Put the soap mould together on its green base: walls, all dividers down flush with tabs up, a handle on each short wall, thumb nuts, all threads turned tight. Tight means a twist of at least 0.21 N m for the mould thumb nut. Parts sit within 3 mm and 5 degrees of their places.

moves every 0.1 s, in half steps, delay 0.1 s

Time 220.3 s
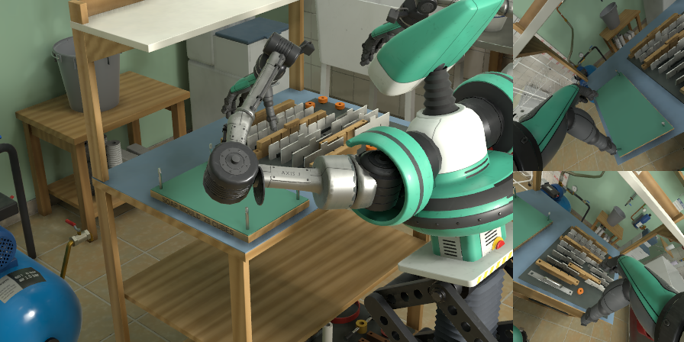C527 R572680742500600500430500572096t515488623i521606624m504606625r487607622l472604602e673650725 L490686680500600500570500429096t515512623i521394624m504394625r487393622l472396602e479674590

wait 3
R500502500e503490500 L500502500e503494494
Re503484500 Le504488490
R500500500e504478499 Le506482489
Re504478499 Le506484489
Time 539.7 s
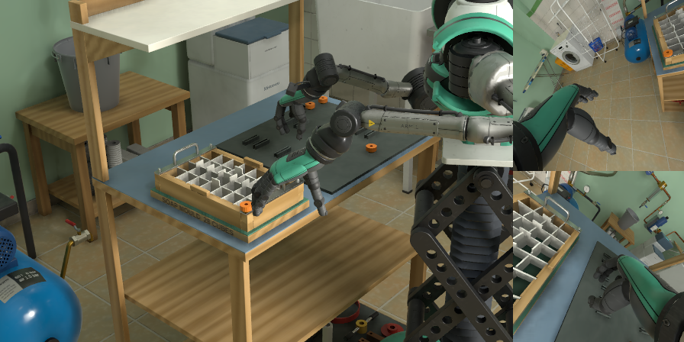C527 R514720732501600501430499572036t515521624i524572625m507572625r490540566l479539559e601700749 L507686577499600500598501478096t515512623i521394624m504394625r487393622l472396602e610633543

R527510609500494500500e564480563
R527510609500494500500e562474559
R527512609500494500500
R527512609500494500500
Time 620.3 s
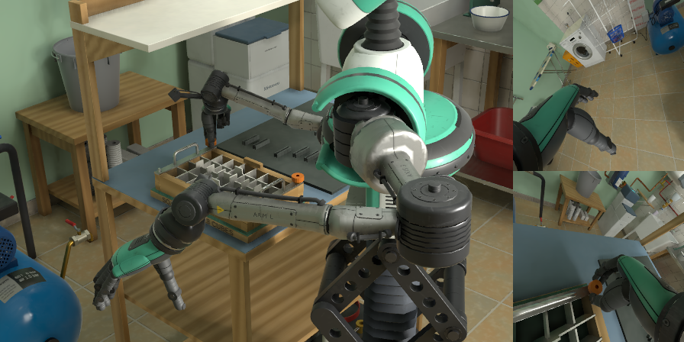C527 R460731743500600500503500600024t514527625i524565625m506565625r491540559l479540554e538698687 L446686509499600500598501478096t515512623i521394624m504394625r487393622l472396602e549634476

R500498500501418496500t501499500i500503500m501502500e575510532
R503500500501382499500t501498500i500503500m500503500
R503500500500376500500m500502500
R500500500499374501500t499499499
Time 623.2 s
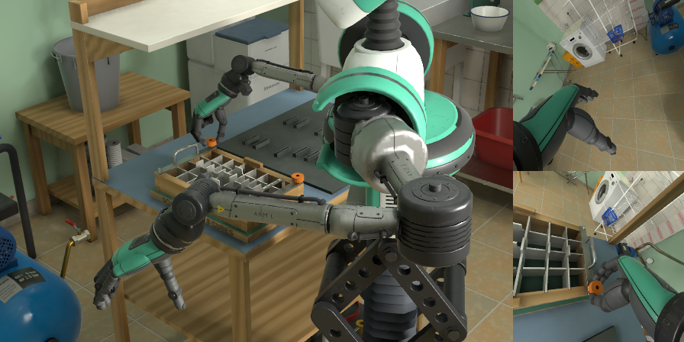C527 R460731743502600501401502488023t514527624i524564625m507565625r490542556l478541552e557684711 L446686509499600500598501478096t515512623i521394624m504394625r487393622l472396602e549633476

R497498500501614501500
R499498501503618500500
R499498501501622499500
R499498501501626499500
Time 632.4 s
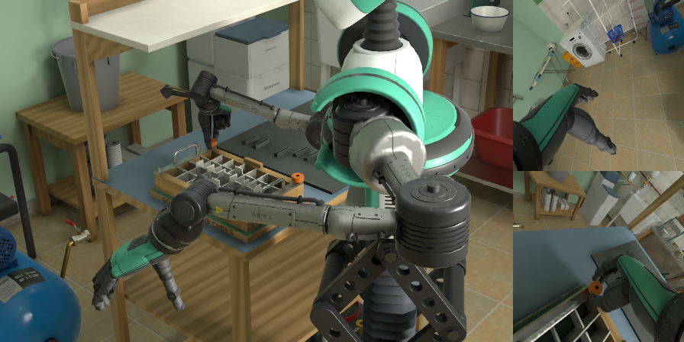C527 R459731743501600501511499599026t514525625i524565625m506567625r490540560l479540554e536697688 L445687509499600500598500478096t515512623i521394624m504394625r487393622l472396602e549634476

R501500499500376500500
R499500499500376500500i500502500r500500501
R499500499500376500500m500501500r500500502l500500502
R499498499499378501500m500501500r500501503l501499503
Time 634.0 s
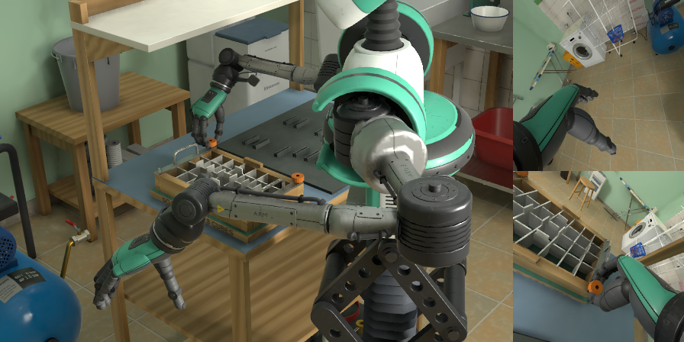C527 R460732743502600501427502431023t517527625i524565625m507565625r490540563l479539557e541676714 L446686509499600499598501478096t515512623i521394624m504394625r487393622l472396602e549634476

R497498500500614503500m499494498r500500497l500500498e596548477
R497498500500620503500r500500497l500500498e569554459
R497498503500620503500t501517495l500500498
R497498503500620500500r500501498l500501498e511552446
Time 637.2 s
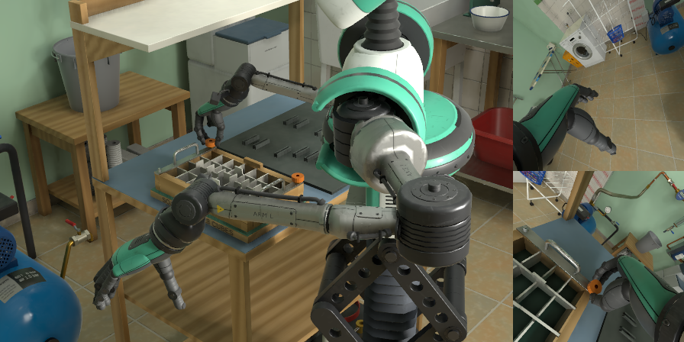C527 R460732744501600500423501564021t514528624i524565625m506563625r490540561l480539555e559693702 L446686509499600499598501478096t515512623i521394624m504394625r487393622l472396602e549634476

R496498499501626499500t503511497i499495498m500496498l500500499
R496498499500626497500t501503500i500499500m500499500r500500501l501500500
R494496497500596497500t500500499i500501500m500501500l501500501
R494496497501506496500t501500500i500502500m500502500
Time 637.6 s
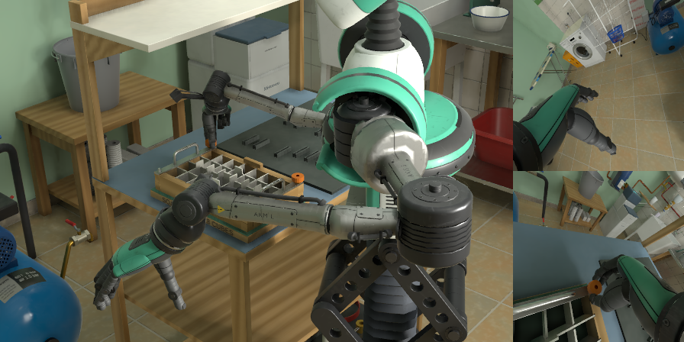C527 R460731743500600500501500600023t513526625i524565625m506563625r490540559l479539554e540697690 L446686509499600500598501478096t515512623i521394624m504394625r487393622l472396602e549634476

R496500499501424499500t502499500i500503500m500502500
R501500501501384499500t501498500i500503500m500501499
R503498500500376500500t500497499i500503500m500503499e602486556
R500498500500374500500t500498500m500502500
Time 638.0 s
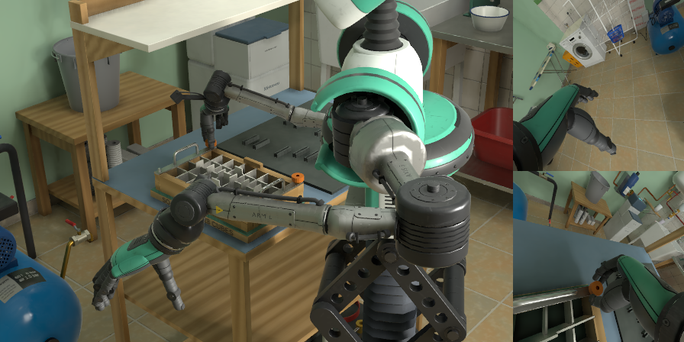C527 R459731743501600500471500596028t514524625i524568625m506567625r491540560l479539554e546697693 L446686509499600500598501478096t515512623i521394624m504394625r487393622l472396602e549634476

R499500499500376500500t500499500m500502500r500500501l500500501
R499500499499380501500t501501500r500500502l500500503
R500500500499386501500m500501500
R500498503497388503500r500500502l500500503
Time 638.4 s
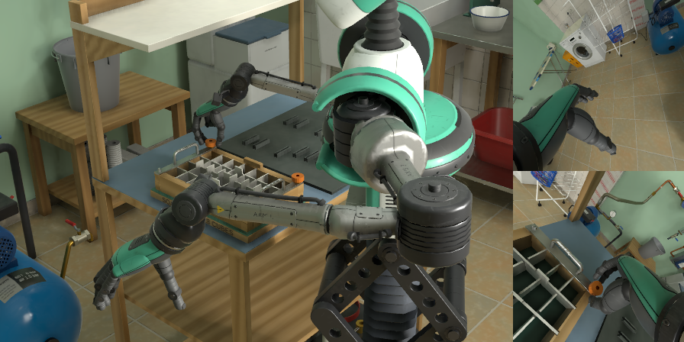C527 R459732743502600501408502539032t514522624i524570625m506569625r491540562l479539556e560689706 L446686509499600500598501478096t515512623i521394624m504394625r487393622l472396602e549634476

R500498503497388503500t501502500i500499500m500500501r499500504l500500503
R499498504499384501500t500505500i500496500m500496501
R499498501499382501500t500505500i500496500
R499494499497414503500t500505500i500496500m500494500
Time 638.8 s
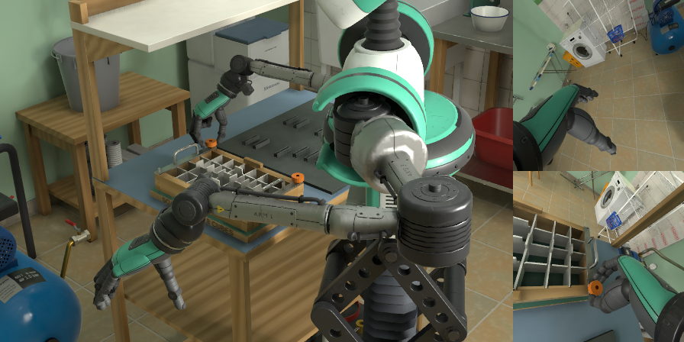C527 R460732743502600502408503461029t515525624i524568625m506568626r490540566l479539560e551680713 L446686509499600500598501478096t515512623i521394624m504394625r487393622l472396602e549634476

R497494497497460503500t500499500i500495500m500495500
Rt499506499i500499500m500498499l500500499
Rt499513497i499497499m500497498r500501498l500500498
Rt500520495i499495498m500495497r500500497l501500497
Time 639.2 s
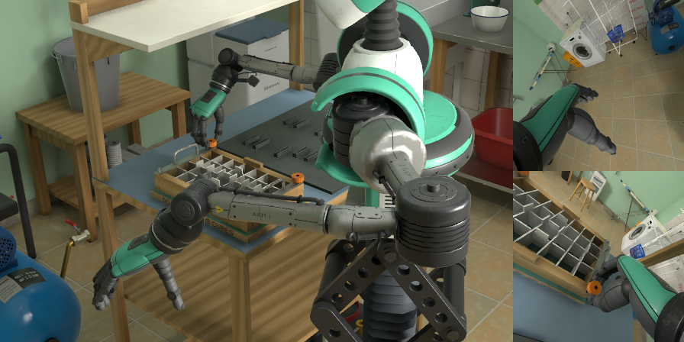C527 R459732743500600501429501429025t516524625i524564626m506564626r490540566l479539560e540676714 L446686509499600500598501478096t515512623i521394624m504394625r487393622l472396602e549634476

Rt500518495m500494497
R499498499499518499500t500518495i499493498m500492497r500500497l501501497
R500500500500564497500r500500497
R500500500501604496500r500500497l500500498e599542491
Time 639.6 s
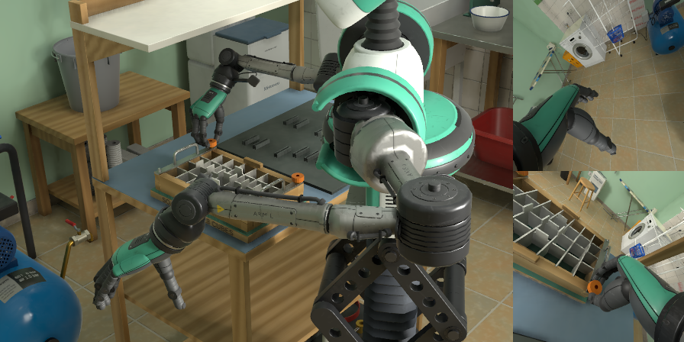C527 R460732743501600500426501433022t516527625i524564625m507564625r490540563l479539556e541676714 L446686509499600500598501478096t515512623i521394624m504394625r487393622l472396602e549634476

R499500499501616499500r500501497l500500498e589550473
R500500500501614501500e561554459
R500500500501616501500r500501497l500501498
R500502500501618501500
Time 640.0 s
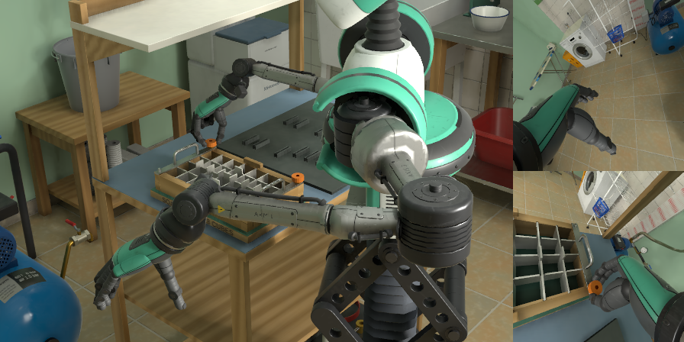C527 R460732743502600501400502502022t514527625i524564625m507564625r490541559l479540554e558686709 L446686509499600500598501478096t515512623i521394624m504394625r487393622l472396602e549634476

R500500500503620500500e474550441
R499500501501624499500t504518495r500501499l500501499
R499500501501626499500
R499500501501626499500t503513497i499495499m499494498
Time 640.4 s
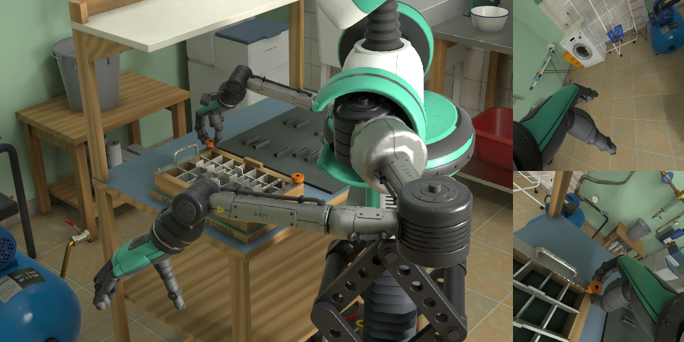C527 R460731743501600500436501577022t514527625i524564625m507564625r490541557l478541552e555696698 L446686509499600500598501478096t515512623i521394624m504394625r487393622l472396602e549634476

R499500499500624497500t500505499i500499500m500498500
R499500499501608496500t499500500i500501500m500501500r500499500l500499501
R499500499501526496500t500499500i500502500m500502500
R500500500500436497500t501499500i500502500m500502500e557506525
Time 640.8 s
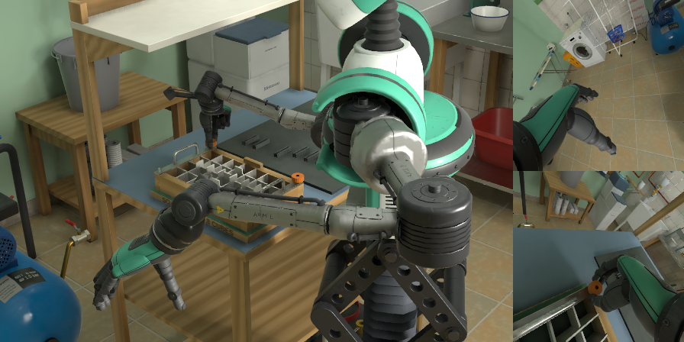C527 R460731743500600500515500599024t513526625i524564625m507565626r490541557l478541552e534697687 L446686509499600500598501478096t515512623i521394624m504394625r487393622l472396602e549634476

R501500501500388497500t501498500i500503500m500502500
R503500500500376500500t500497500i500503500m500503500
R501500499500374500500
R500500500500374500500t500499500r500500502l501500502
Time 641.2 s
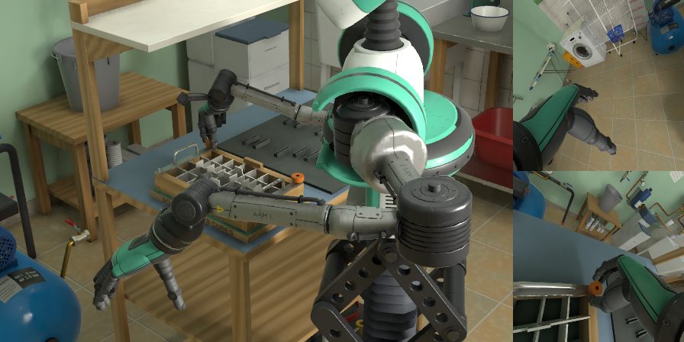C527 R459731743502600501455500589030t514523625i524568625m506569626r490541557l478541552e549697694 L446686509499600500598501478096t515512623i521394624m504394625r487393622l472396602e549634476

R499500501499378501500t500501500i500501500r500501504l501498503
R499500501497380500500r500500505l501498503
R500498500497382500500t501501499l501498503
R500498503497382503500t501504499i500499500m500497499r500499505l500500504
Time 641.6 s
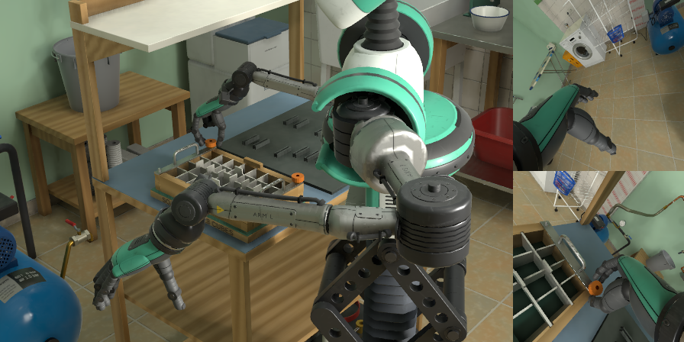C527 R459732743503600502403503524032t514523625i524569625m506570626r490541561l479539555e559688707 L446686509499600500598501478096t515512623i521394624m504394625r487393622l472396602e549634476

R500498503497380503500t501506500i500496500m500494500
R499498501497382503500t500504500i500496500l500501502
R499496499499454501500t500498500i500495500m500495500
R499498499497548500500t500502499i499499500m500499499
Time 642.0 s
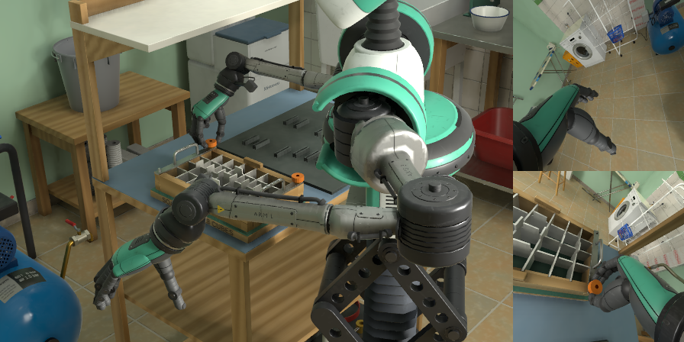C527 R460732744502600502417503444025t516526625i524567625m506565626r490540566l478539559e545679713 L446686509499600500598501478096t515512623i521394624m504394625r487393622l472396602e549634476

R503498500499602499500t500511498i499498499m500497498r500500499l500500499e589538487
R504498499500614500500t501516496i499495498m500495497r500500497l501500497
R501498499501614501500t503517496i499493498m499493497e557536472
R497498497501614501500t504515496i499492498m499491497r500500497l501501497
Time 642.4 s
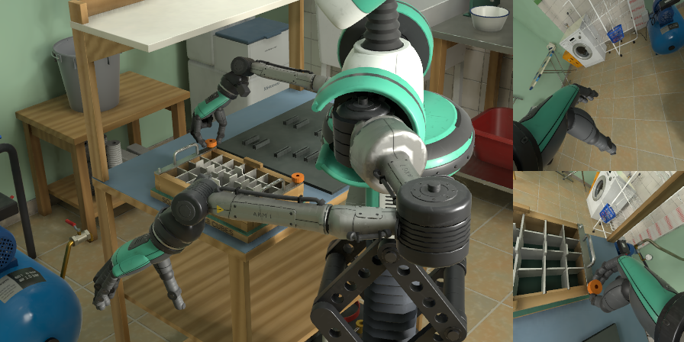C527 R460732744503600501400503492023t513527624i524566625m506564625r490540564l479539558e557684711 L446686509499600500598501478096t515512623i521394624m504394625r487393622l472396602e549634476

R497498497501616501500r500500497
R497498497501620501500t505515496r500500497l500500498
R499498499500622500500m500493497r500500497l500500498
R496498499501624499500
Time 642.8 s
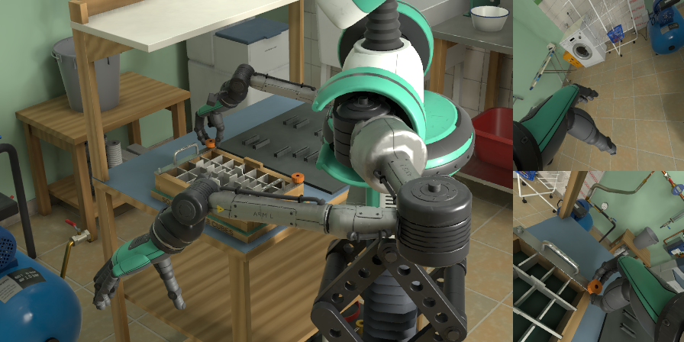C527 R460732744502600500426501568022t514527624i524565625m506563625r490540561l479540555e558692702 L446686509499600500598501478096t515512623i521394624m504394625r487393622l472396602e549634476

R496498499501626499500t502509498i499496499m500496498
R496496499503626497500t500501500i500499500m500500501r500500501l500500501
R494496497503580497500t500499500i500501500m500501500
R496498499500488497500i500502500m500502500
